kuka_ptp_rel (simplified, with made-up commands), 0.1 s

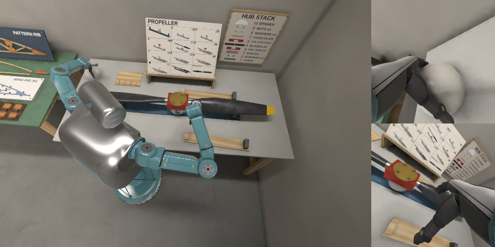R joints 76 69 -39 126 79 -89 35, 451 -289 293, 0 0 -100, 97 26 0, 96, tips 15 -22 118, 21 115 118, 4 117 120. L joints 95 76 -122 56 74 -35 61, 451 739 33, 0 0 -100, -50 -86 0, 96, tips 15 31 111, 21 -116 119, 4 -117 119. Torso joints 276. Base. Camera -63 -521 1199, 42 23 -88, 55 -83 4

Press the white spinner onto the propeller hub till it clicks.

L: SET_thumb({thumb_x 0.0, thumb_y -3.2, thumb_z 2.0})
L: SET_index({index_x 0.0, index_y 1.9, index_z 0.6})
